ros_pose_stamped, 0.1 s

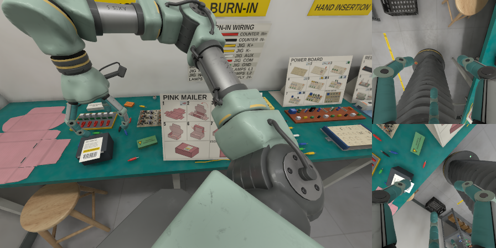R 434 -127 1107, 0 0 -100, -86 51 0, 96, tips 0 -60 147, 47 27 147, -47 27 147. L 378 249 1041, 0 0 -100, 96 -27 1, 96, tips 0 60 147, 47 -27 147, -47 -27 147. Base. Head -49 45. Camera 79 -60 1380, 47 -53 -70, -75 -66 0
right_pose: {position: {x: 0.4336, y: -0.1270, z: 1.1068}, orientation: {x: 0.493, y: -0.870, z: 0.000, w: 0.003}}
right_gripper: {position: 0.0962}
right_thumb: {thumb_x: 0.0000, thumb_y: -0.0604, thumb_z: 0.1467}
right_index: {index_x: 0.0467, index_y: 0.0270, index_z: 0.1468}
right_middle: {middle_x: -0.0467, middle_y: 0.0270, middle_z: 0.1468}
left_pose: {position: {x: 0.3780, y: 0.2492, z: 1.0413}, orientation: {x: 0.798, y: 0.602, z: 0.001, w: 0.003}}
left_gripper: {position: 0.0961}
left_thumb: {thumb_x: 0.0000, thumb_y: 0.0605, thumb_z: 0.1470}
left_index: {index_x: 0.0466, index_y: -0.0266, index_z: 0.1469}
left_middle: {middle_x: -0.0467, middle_y: -0.0270, middle_z: 0.1469}
base: {forward: 0.0000, left: 0.0000, turn_left: 0.000}
head: {pan: -0.849, tilt: 0.780}

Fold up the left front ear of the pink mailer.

right_pose: {position: {x: 0.4339, y: -0.1272, z: 1.1072}, orientation: {x: 0.499, y: -0.867, z: 0.000, w: 0.001}}
right_gripper: {position: 0.0774}
right_thumb: {thumb_x: 0.0000, thumb_y: -0.0524, thumb_z: 0.1467}
right_index: {index_x: 0.0367, index_y: 0.0210, index_z: 0.1468}
right_middle: {middle_x: -0.0367, middle_y: 0.0210, middle_z: 0.1468}
left_pose: {position: {x: 0.3784, y: 0.2493, z: 1.0415}, orientation: {x: 0.738, y: 0.675, z: -0.001, w: 0.002}}
left_gripper: {position: 0.0773}
left_thumb: {thumb_x: 0.0000, thumb_y: 0.0525, thumb_z: 0.1470}
left_index: {index_x: 0.0366, index_y: -0.0216, index_z: 0.1469}
left_middle: {middle_x: -0.0367, middle_y: -0.0210, middle_z: 0.1469}
